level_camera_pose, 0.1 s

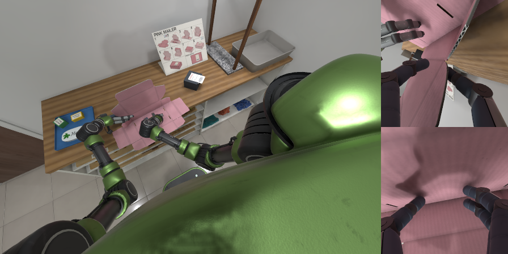R -263 771 441, -43 71 55, -84 -10 -53, 59, tips 0 -39 145, 12 36 147, -12 37 147. L -416 697 421, 60 49 64, -80 33 50, 42, tips 0 6 146, 12 -32 146, -12 -76 146. Base. Camera 1594, 0 90 43, 100 0 0
R434693360457571555416490447059t500500500i500500500m500500500 L396674355560549564420533550042t500500500i500500500m500500500 B500500500

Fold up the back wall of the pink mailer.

R435696361456572554416488447068t500491501i500502500 L398685355546555570413513547042t500499500
